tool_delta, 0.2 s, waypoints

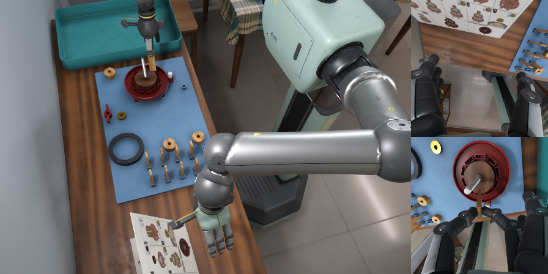R -170 975 930, 1 99 -16, -5 16 99, 3, tips 0 -11 144, 23 78 145, 0 10 146, -23 78 145. L 41 836 234, 0 100 0, -40 0 92, 126, tips 0 76 145, 23 -74 147, 0 -74 147, -23 -74 147. Base. Camera 1183, 4 87 49, 100 -4 0

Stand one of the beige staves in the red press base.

R534531496499498483497t500506497i500500500m500487494r500500500 L500500500 B500500500
